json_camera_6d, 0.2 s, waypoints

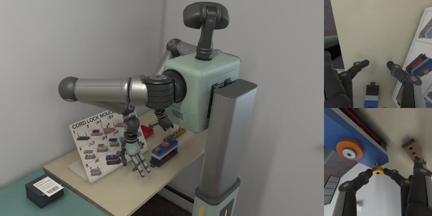R 59 156 1753, 39 77 50, -23 -44 87, 22, tips 0 -21 145, 23 87 141, 0 19 146, -23 84 143. L -157 282 1508, -8 90 44, -80 -32 51, 42, tips 0 30 145, 23 -102 129, 0 -29 147, -23 -100 131. Base. Camera 1018, 8 -90 -44
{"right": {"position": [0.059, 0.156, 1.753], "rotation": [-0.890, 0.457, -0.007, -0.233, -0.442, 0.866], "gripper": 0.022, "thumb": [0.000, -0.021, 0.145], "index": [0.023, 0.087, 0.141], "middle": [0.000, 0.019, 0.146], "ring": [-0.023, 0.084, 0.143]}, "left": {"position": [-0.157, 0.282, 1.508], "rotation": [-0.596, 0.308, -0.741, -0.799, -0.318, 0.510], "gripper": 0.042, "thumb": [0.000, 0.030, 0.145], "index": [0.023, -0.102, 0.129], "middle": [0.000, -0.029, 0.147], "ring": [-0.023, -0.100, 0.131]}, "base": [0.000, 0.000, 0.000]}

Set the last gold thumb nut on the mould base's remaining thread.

{"right": {"position": [0.059, 0.162, 1.756], "rotation": [-0.890, 0.457, -0.011, -0.237, -0.439, 0.866], "gripper": 0.008, "thumb": [0.000, -0.011, 0.141], "index": [0.023, 0.087, 0.141], "middle": [0.000, 0.004, 0.141], "ring": [-0.023, 0.089, 0.139]}, "left": {"position": [-0.157, 0.281, 1.508], "rotation": [-0.596, 0.307, -0.742, -0.799, -0.318, 0.510], "gripper": 0.042, "thumb": [0.000, 0.031, 0.145], "index": [0.023, -0.102, 0.130], "middle": [0.000, -0.029, 0.147], "ring": [-0.023, -0.103, 0.128]}, "base": [0.000, 0.000, 0.000]}
